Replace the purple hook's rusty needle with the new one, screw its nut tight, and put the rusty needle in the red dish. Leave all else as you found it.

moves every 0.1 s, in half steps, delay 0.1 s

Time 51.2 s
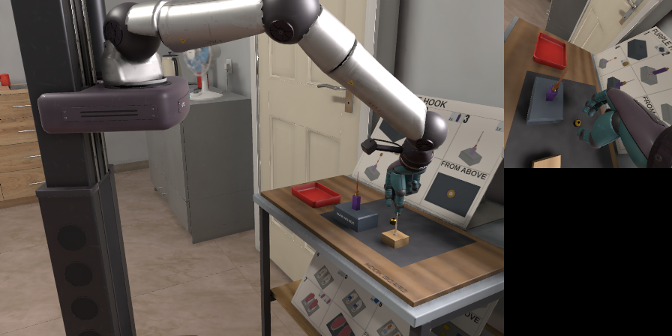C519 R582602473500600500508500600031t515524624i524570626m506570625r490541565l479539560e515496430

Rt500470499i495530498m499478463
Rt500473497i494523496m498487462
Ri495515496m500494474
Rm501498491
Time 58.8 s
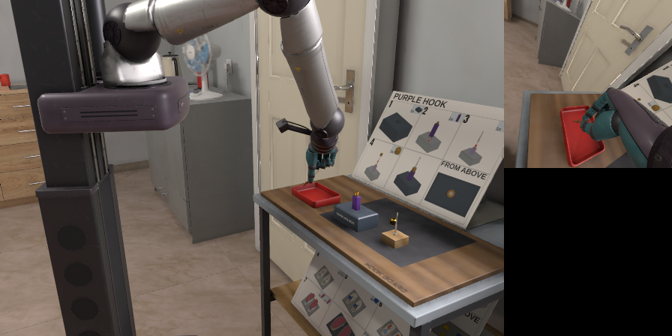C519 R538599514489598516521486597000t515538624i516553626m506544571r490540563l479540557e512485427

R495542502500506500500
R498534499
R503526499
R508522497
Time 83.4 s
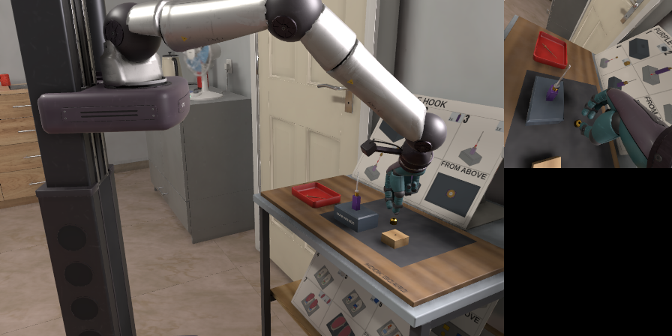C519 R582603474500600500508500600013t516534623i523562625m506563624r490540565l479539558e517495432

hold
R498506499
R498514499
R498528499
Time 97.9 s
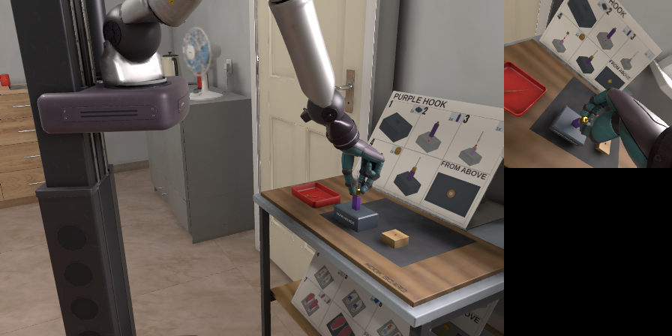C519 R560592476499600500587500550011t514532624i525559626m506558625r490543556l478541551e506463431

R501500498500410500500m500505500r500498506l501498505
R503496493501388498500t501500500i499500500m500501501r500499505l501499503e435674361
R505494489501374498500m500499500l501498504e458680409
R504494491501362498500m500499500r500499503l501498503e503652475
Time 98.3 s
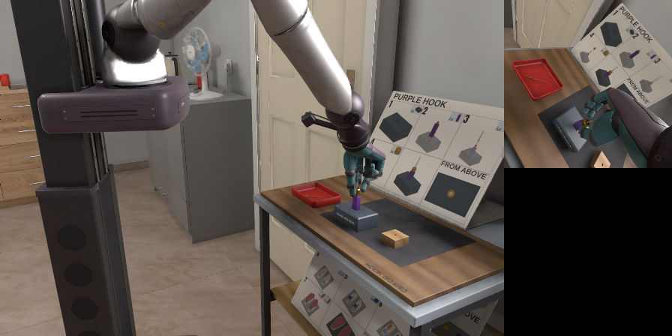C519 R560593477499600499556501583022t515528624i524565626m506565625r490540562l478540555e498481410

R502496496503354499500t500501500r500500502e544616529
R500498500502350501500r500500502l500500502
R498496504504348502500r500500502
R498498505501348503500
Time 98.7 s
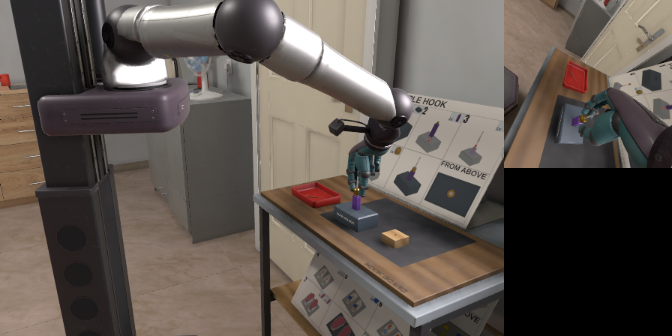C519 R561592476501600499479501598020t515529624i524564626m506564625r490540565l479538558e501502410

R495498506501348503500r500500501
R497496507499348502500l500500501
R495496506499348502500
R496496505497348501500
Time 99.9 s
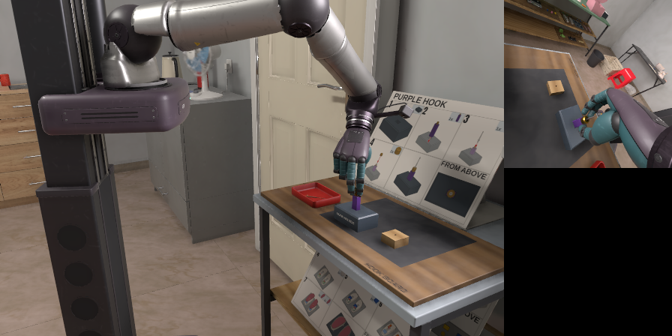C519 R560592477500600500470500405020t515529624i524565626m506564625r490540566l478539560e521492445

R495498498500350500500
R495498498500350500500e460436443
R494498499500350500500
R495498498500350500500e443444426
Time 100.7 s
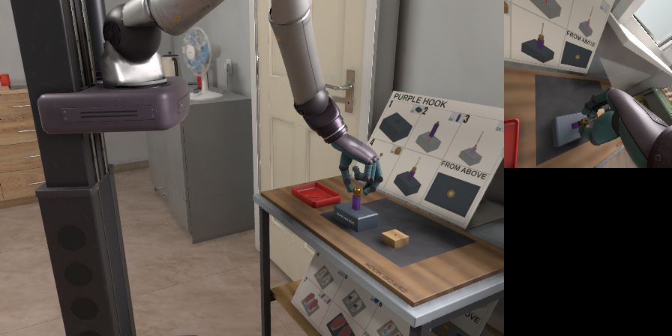C519 R560592476500600500599500487020t515529624i524565626m506564625r490540566l478539560e508472427

R496498494500350500500
R497498492502350501500
R497500492502348501500e507538485
R499500493502350501500
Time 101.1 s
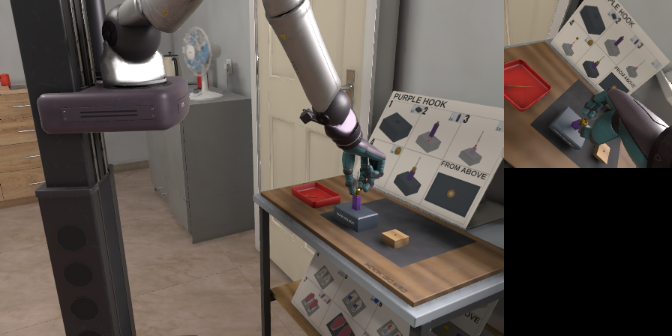C519 R560592477500600499574500567020t515529624i524565626m506564625r490540566l478539560e502470420

R500500496502350501500
R501498498501350503500
R501498498499350502500
R500498500499350502500
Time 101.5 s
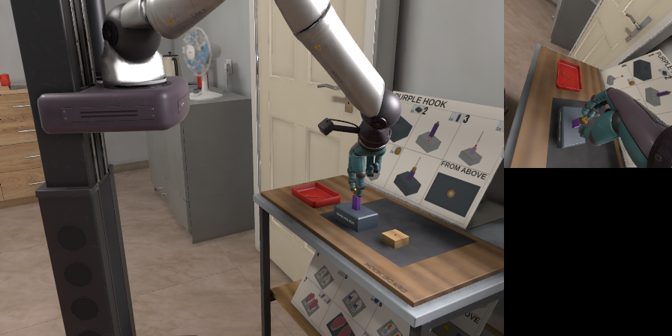C519 R560592476501600500495500600020t515529624i524565626m506564625r490540566l478539560e507479422

R499498502499350502500
R499496502499350502500
R500496504499350502500
R500496504497350503500
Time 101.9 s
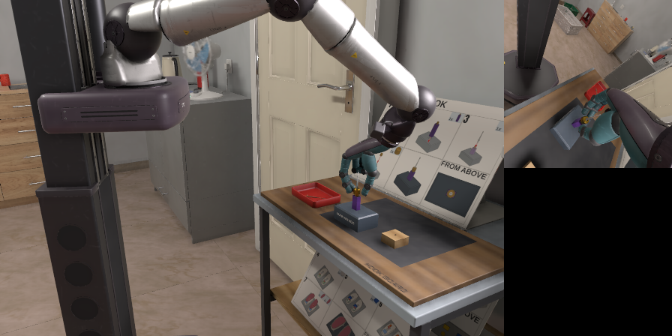C519 R560592476501600501421501561020t515529624i524565626m506564625r490540566l478539560e518488437

R500496504497358503500
R498498504497382501500
R498498504497412501500e510502537
R499498502498448499500
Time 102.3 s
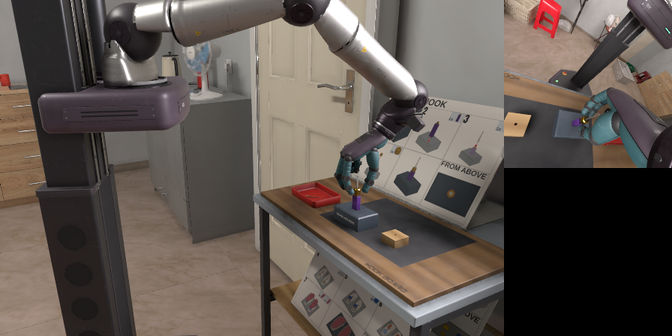C519 R560592476500600500401500484020t515529624i524565626m506564625r490540566l478539560e523489452

R499498502
R500498500500492500500
hold
R498498499
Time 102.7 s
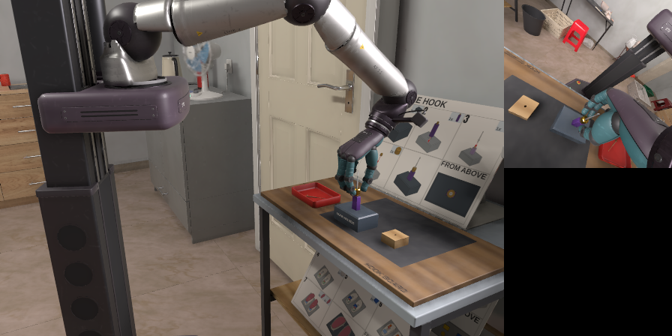C519 R560592477500600500407500462020t515529624i524565626m506564625r490540566l478539560e523489454

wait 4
R498498499500502500500t500502500i500496500m500498500
Rt500505500i500494500m500495500
R498498499500504500500i500494500
Rt500505500i500493499m500495500
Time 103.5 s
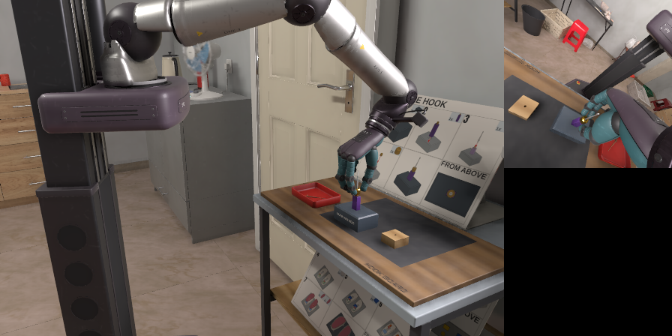C519 R560592477500600500407500463014t515532624i524561626m506561625r490540566l478539560e523489454

Rt500504500i500499499m500495500
R499500502500504500500t500499500m500495500
R500500500500512500500t500504499i499495499m500499499
R500500500500526500500t501508497i498492498m500498498r500501498l501501498
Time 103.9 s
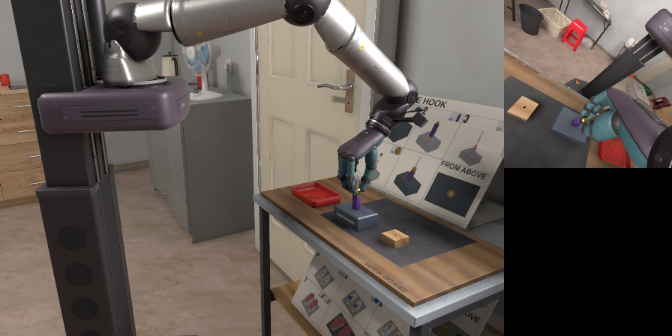C519 R560592477500600500406500465010t515534625i524560626m506557626r490540566l478539560e523489454

R499498497500552500500t501511496i498491497m500496497r500500497e495518472
R499498497501578498500t501509497i498492498r500500497l501501497
R499498497501608498500r500500497
R501498498501630498500t502509498r500500497l501500498
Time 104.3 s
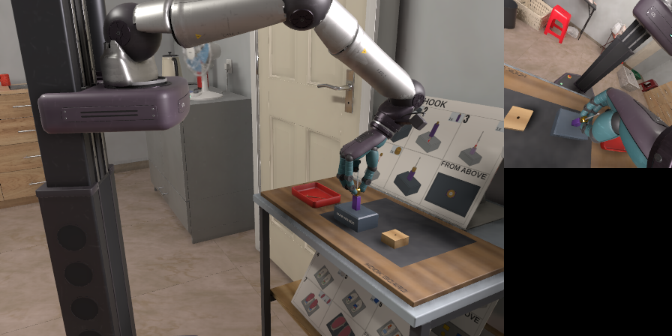C519 R560592476500600500401500489008t514535624i524559626m507558625r490540564l479540558e523491450

R502498496502644501500r500500497l500500498
R502498496502648501500t503511497i499492497r500500497l500500498
R500498496502650501500t503512496i498491497m499495498l500500498
R500498496503652499500t504513496m499494498r500501497l500501498
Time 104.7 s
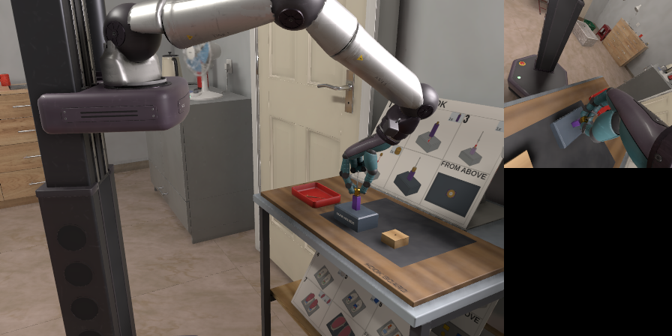C519 R560592476500600499421501562007t514535624i524558626m507558625r490540560l479540555e517490435

R497498497503652499500i498491497l500501498
R497498497503652499500i498490496m500496498r500501498l500501498
R496498498501652498500r500501498l500501498
R496498498501652498500
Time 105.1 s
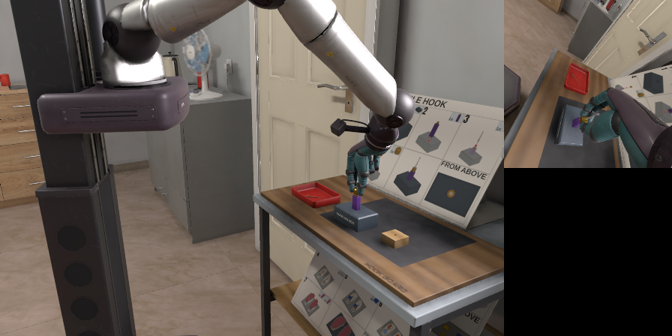C519 R560592476500600500496500600006t515535624i525558626m506556624r490541558l478541552e506481420

R496498498501652498500
R496498498501650498500t503514495m500498499r499502499
R496498500501650498500
R496498500498650499500e542470578
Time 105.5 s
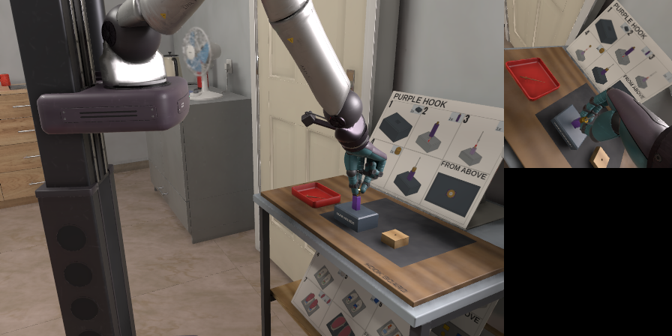C519 R560592476499600501581500558007t514535624i525557625m506556624r490543556l478542551e502469422

R496498500498650499500
R496498500496650500500t506515495i498493498e559506594
R496498500496650500500
R497498503496650500500
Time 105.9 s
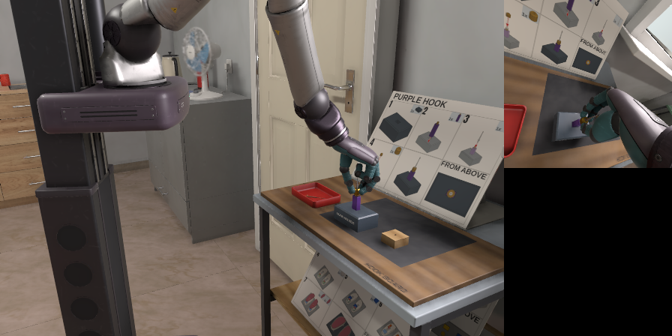C519 R559592476500600502597501475007t514535624i525557626m506556624r490543556l478542551e511468436

R497498503497650501500e552550578
R498498505497650501500
R498498504499652502500
R500498504499652502500
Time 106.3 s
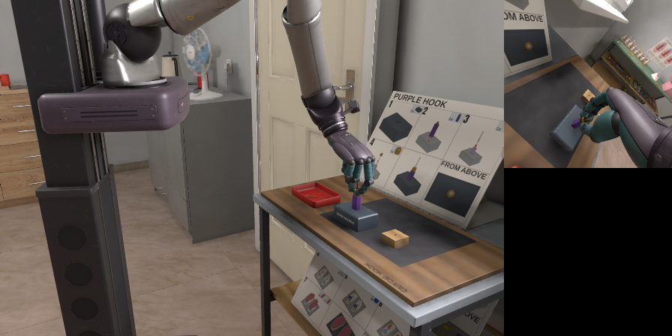C519 R559592476501600501553500415007t514535624i525557626m506556624r490543556l478542551e517474445

R500500504499652502500e527576528
R502500505501650503500
R503500503501650503500
R504500502502650501500i497491496m500498499
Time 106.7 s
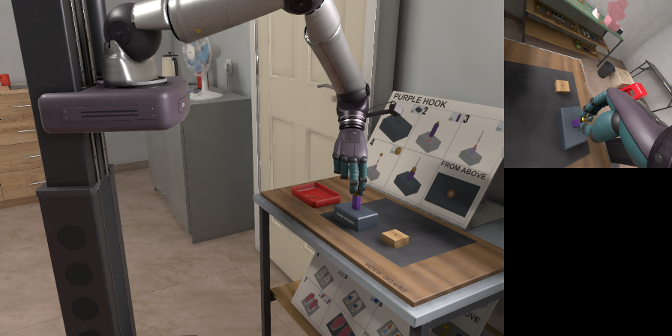C519 R559592476501600500469500405007t515535624i525557626m506556624r490543556l478542551e522485450

R502500501502650501500
R503500499502652501500
R503498499502652501500
R503498497500650500500
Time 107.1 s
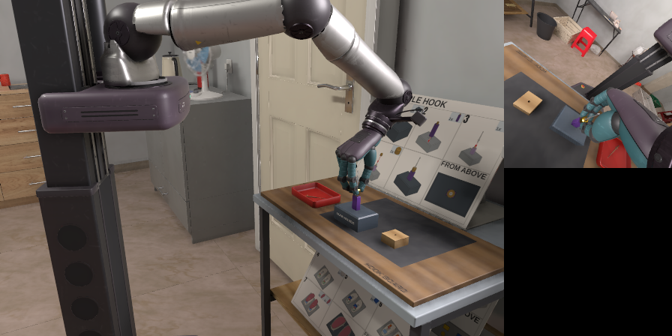C519 R560592477500600500407500462007t515535624i524558626m506557624r490543556l478542551e522495447

R502498496500650500500
R502500496501652498500
R500500496501652498500e430508372
R500498496503652499500e411518361
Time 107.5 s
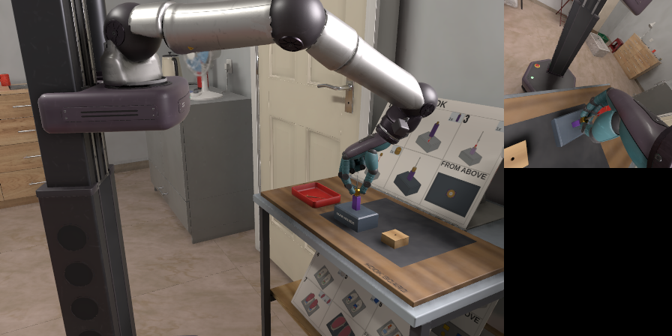C519 R560592476500600499417501556007t515535624i524557625m506557624r490543556l478542551e514498427

R500498496503652499500
R500498496502652496500e401478388
R499498497502652496500
R499498497502652496500
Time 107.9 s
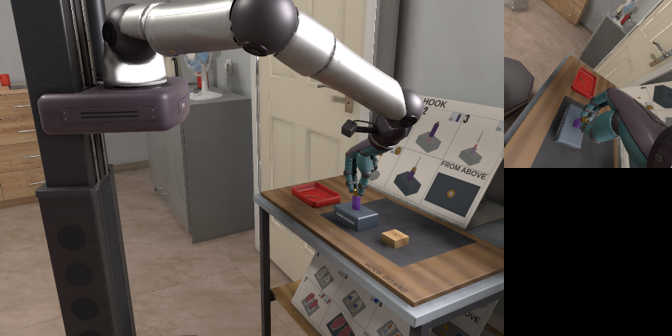C519 R560592476499600499489501599007t515536624i524558626m506558625r490543556l478542551e499496409

R497500501502650496500
R495500502502644496500
R496498500502624496500
R497496497500598496500
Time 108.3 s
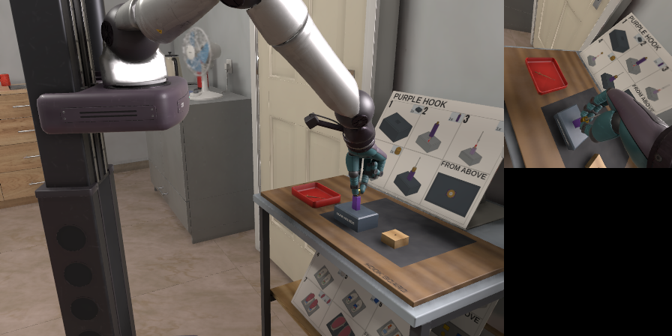C519 R559593476498600499560502580007t515535624i524557625m506558624r490543556l478542551e499479412

R500496496498562495500
R500496496
hold
hold
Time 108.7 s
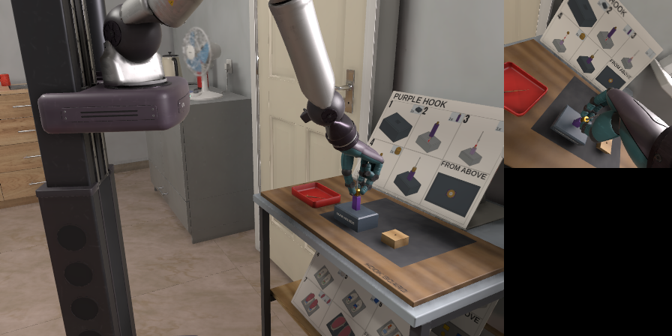C519 R559592476499600501588500547007t515536624i524557625m506558625r490543556l478542551e506463432

hold
Rt502511497i499492498m500497500
R499498497500496500500t500504499i500497499m500499500
R498498499500486500500t500499500i500501500m500501500
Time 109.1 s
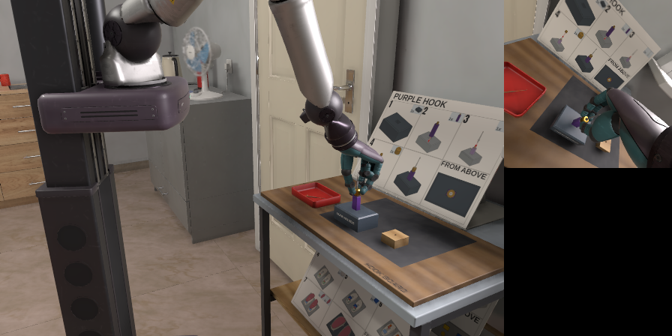C519 R559592476500600500589500546007t516536624i524558626m506558625r490543556l478542551e506462433

R498498499500470500500t500497500i499503500m500503500
R499500502500444500500t500495500i499504500m500505500
R500500500500420500500
R502498496500396500500t500498500
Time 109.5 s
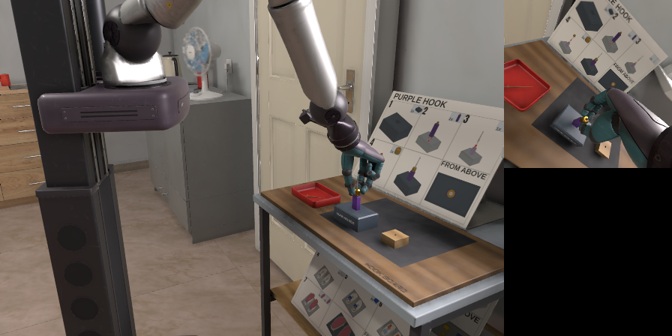C519 R559593476499600500577501564015t516531624i524562626m507562625r490543556l478542551e501471419

R506494492501380498500i500502500r500498504l500499503e444686385
R506494492501366498500t499499500m500501500e484666449
R504496495503356499500r500498507l501498506
R500498500504350502500r500500504l501499503
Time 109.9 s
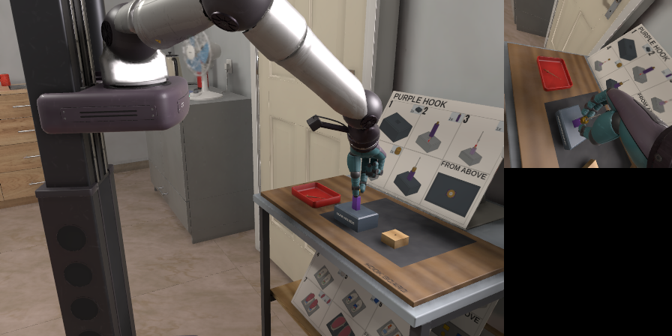C519 R560593476500600498529502596018t516530624i524564626m507563625r490541559l478541553e495493405

R498498504504348502500r500500504l500500503
R498496505503348503500l500500502
R497496507501348503500i500499499r500500502
R497496507499348502500r500499501
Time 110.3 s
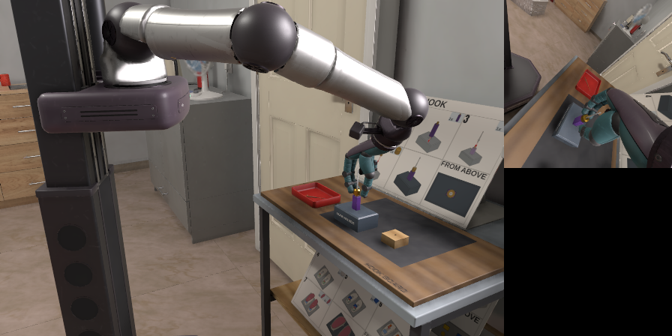C519 R560593475501600500446501584020t515529624i524565626m507564625r490541564l478540557e507506416

R495498506499348502500r500499501l501500501
R497496507499348502500
R497496507497348501500r500500501
R496496505497348501500
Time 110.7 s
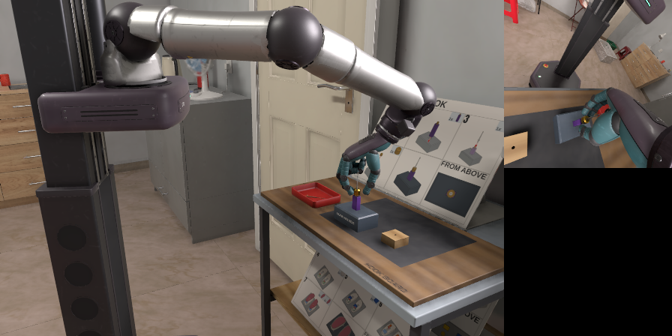C519 R560593476501600501400501503019t515529624i524564625m507564625r490540565l479540559e520505438

R496496505497346501500
R497498503497346501500l500499501
R497498503497346501500
R496498500497348501500
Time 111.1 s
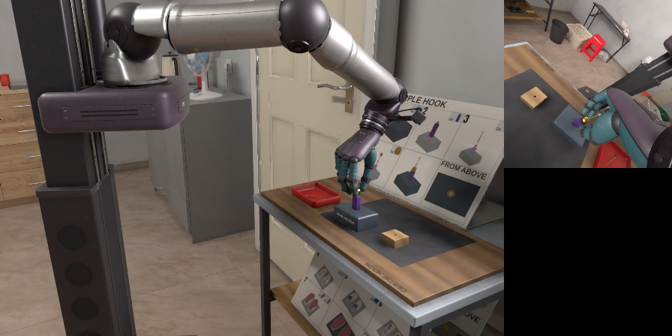C519 R560592476501600501426501433019t515529624i524564625m507564625r490540566l479539559e522499444

R494498499498348499500e487436485
R494498499498350499500
R494498499498350499500
R494496499500350500500e464434449
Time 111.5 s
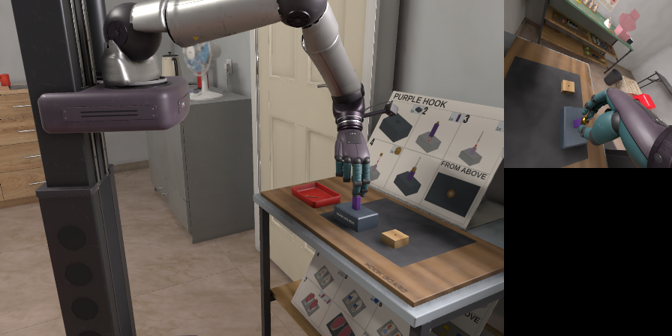C519 R560593476500600500504500400019t515529624i524564625m507564625r490540566l478539560e520488443

R495498498500348500500
R495498498500348500500e447442428
R495498498500350500500
R496498498500350500500e438458424
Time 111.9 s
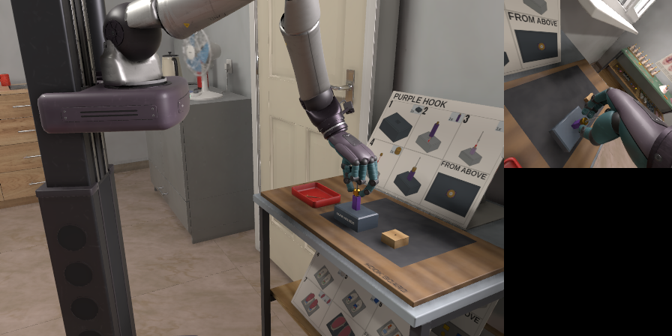C519 R560592476500600500579500439019t515529624i524564625m507564625r490540566l478539560e513477434

R496498498500350500500
R497498497501348498500
R497498497503348499500
R496500494502350501500
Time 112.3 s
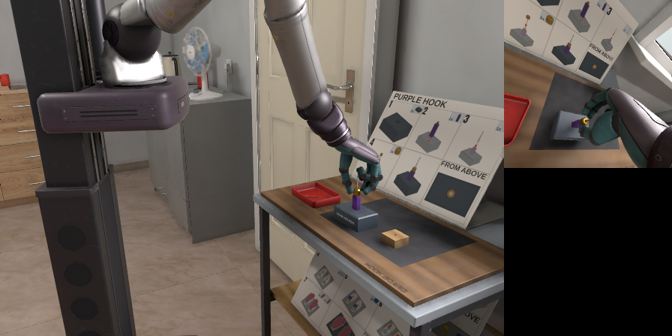C519 R560592476500600499598500521019t515529624i524564625m507564625r490540566l478539560e504470423

R499500493500350500500e497528481
R499500493500350500500
R500498496502350501500
R502496496501350503500
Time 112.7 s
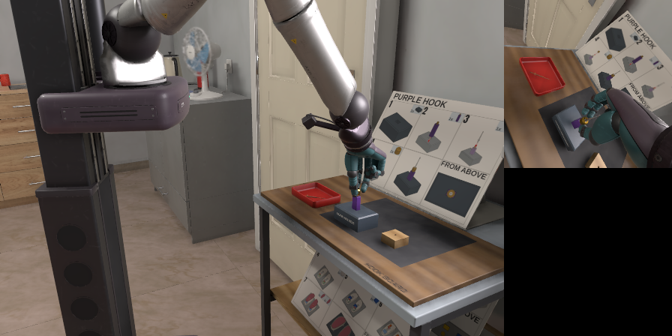C519 R560592476501600499536500593019t515529624i524564625m507564625r490540566l478539560e504475420

R501498498501350503500
R502498501499350502500
R501498503499350502500
R501498503499350502500
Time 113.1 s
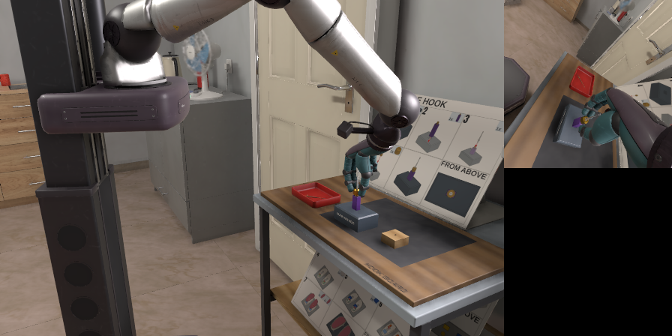C519 R560592476501600500462500592019t515529624i524564625m507564625r490540566l478539560e511483426

R500498504499350502500
R500498504499350502500
R499496506497352501500
R499496506497372501500
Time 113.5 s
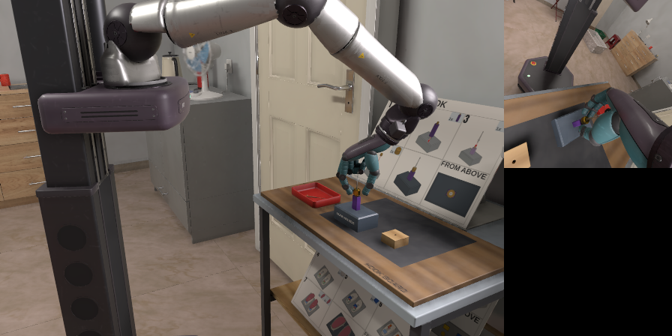C519 R560593476501600501405501530019t515529624i524564625m507564625r490540566l478539560e521490443

R499496506497398501500e515498555
R500498504497434501500e505506522
hold
hold
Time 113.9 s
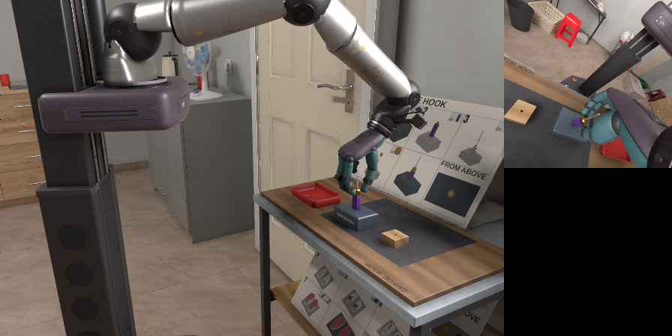C519 R560592476500600500405500467019t515529624i524564625m507564625r490540566l478539560e523489453

hold
hold
hold
R498498499
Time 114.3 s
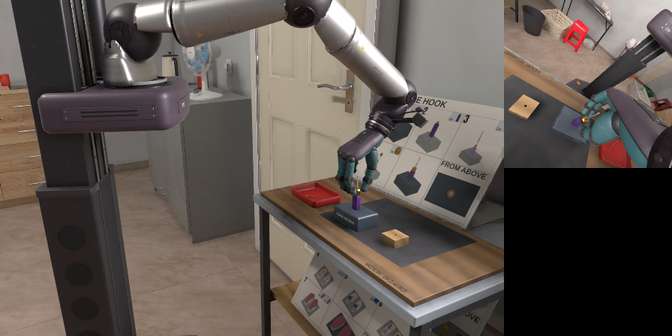C519 R560592477500600500407500462019t515529624i524564625m507564625r490540566l478539560e523490453

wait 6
Rt500505500i500496500m500495500
R499498497502502501500
Rm500495500
R498498499500502500500t500504500i500501500m500495500
R498498499500502500500t500504500m500499500
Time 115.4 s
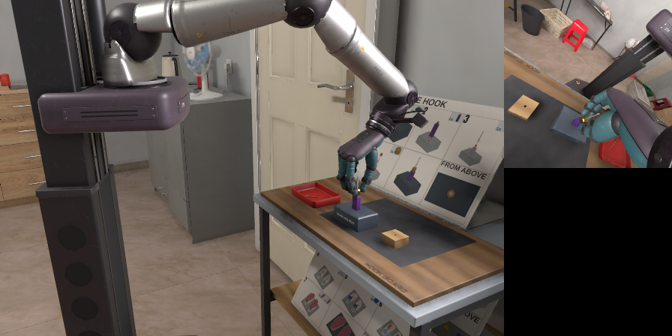C519 R560592477500600500407500463011t515534624i524561625m507560626r490540566l478539560e523490453

R498498499500504500500t500502500
R498498499500514500500t500503499i500497500m500496498l500500499
R498500499500526500500t500507497i499495499m499493497r500500497l501501498
R499500497500552500500t501510496i499494498m499492497l501500497
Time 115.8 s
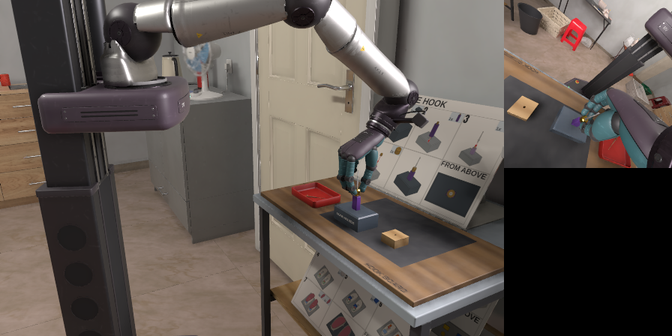C519 R560592477500600500406500466010t515535625i524562625m507559626r490540566l478539560e523490453

R499498497500578500500t501508497i499496499m500495498r500500497l501501497
R500498496501608498500t501507498m500498499r500500497
R500498496501630498500r500500497l501500498
R500498496501644498500t501509498i499495499m500497499r500500497l500500498
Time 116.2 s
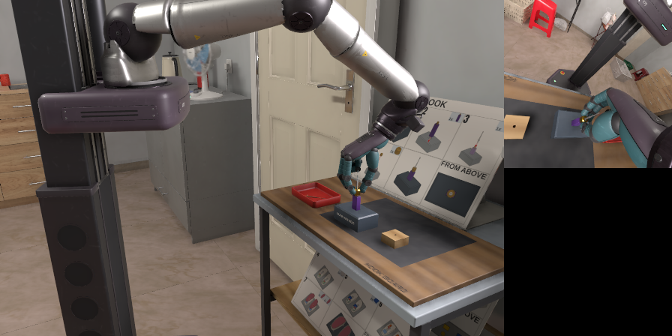C519 R560592477500600500401500513007t515536624i524561625m506556625r490540562l479540556e521492444

R500498496502650501500t502510497i499495498r500501497l500500498
R498498495502652501500m500496499l500500498e439470387
R498498495502652501500r500501497l500501498
R497498497503652499500l500501498
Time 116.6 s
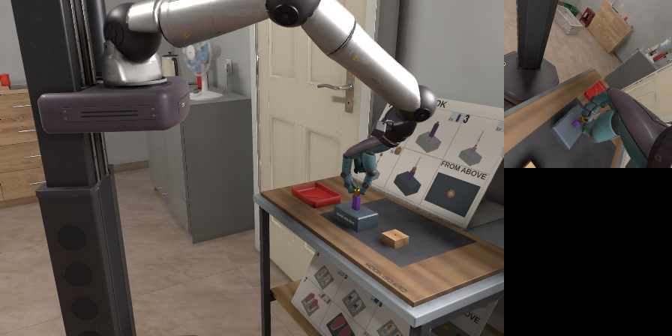C519 R560592476500600499445501583007t514536624i524560625m506556625r490541559l479540553e512487426

R497498497503652499500i499494498r500501498
R495496498503652499500
R495496498501652498500t502510497r500501499l500501499
R494496499501652498500
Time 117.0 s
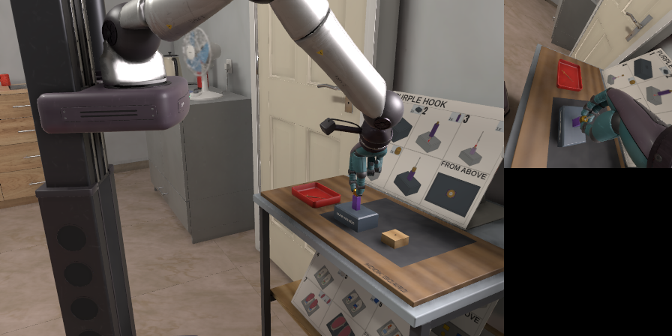C519 R560592476499600500528500596007t514536624i524560625m506555625r490542556l478541552e502476417

R494498499501652498500
R494498499501652498500e523452561
R494498499498652499500e541468580
R496498500498652499500
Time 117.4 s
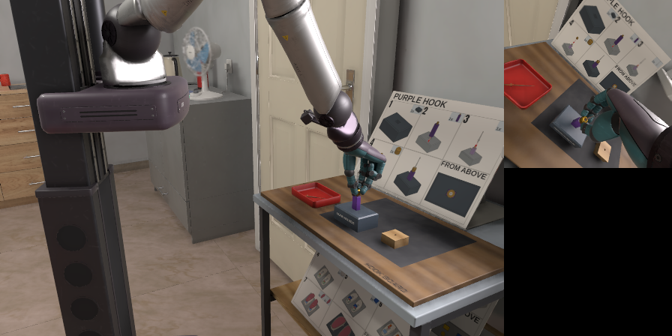C519 R560592476499600501587500550007t513535624i524559624m506555625r490542556l478542551e502469421

R493498501496652500500t505512496i499497499m500499499r499501500e560504597
R493498501496652500500
R493498501495650502500e556534589
R495498502497650501500
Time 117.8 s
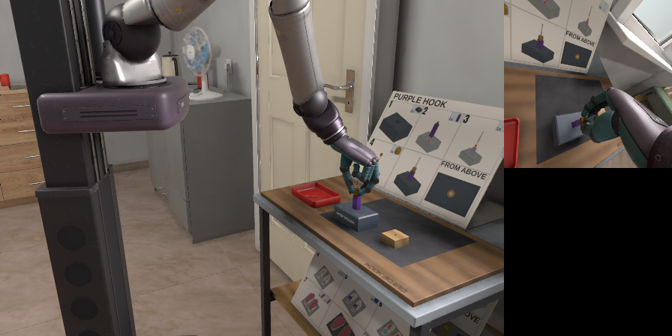C519 R560592476500600502594501466007t514535624i523559624m506555625r490543556l478542551e511468435

R497498503497652501500
R498498504497652501500e540568553
R498498504498652504500
R500498504499650502500
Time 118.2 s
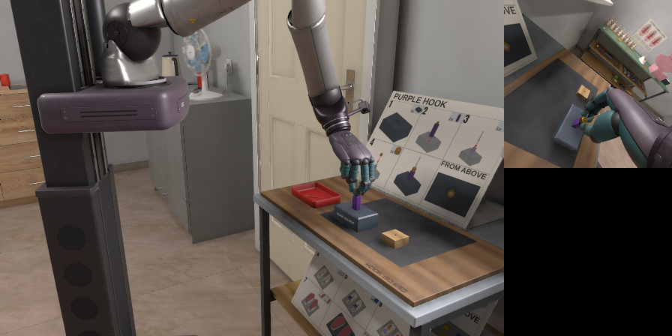C519 R559592476501600501534501406007t513535624i523559624m506555625r489543556l478542551e519477447

R501498503499650502500
R502498501499650502500
R503498499501652503500
R503498499502652501500
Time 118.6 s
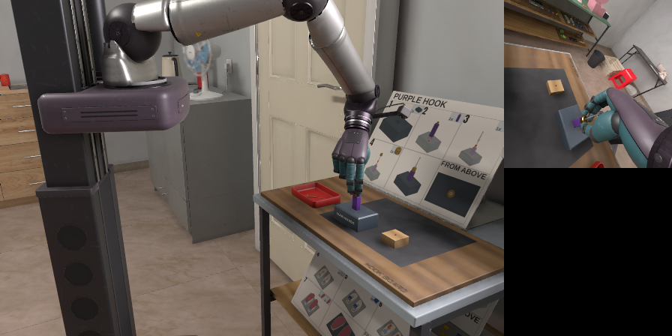C519 R559592477501600500442500419007t514536624i523560625m506556625r489543556l478542551e523491450

R502498496502652501500
R502498495500652500500
R501498494501652503500
R501498494502652501500
